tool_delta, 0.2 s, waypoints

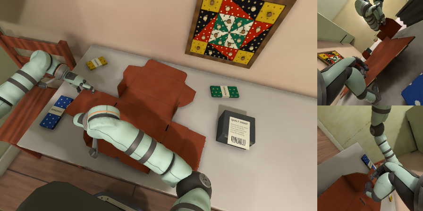R -203 564 265, 1 97 22, -92 -8 39, 0, tips 15 32 91, 16 43 92, 5 38 53. L -260 630 451, 42 90 -13, -86 44 27, 29, tips 13 -11 90, 13 -68 91, 5 -37 62. Base. Camera 659, 5 84 54, 100 -6 0

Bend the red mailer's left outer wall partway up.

R500500500500500500501t504521485i505481483m500500500 L501489502500500500501t501500499i500500500m500500500 B500500500
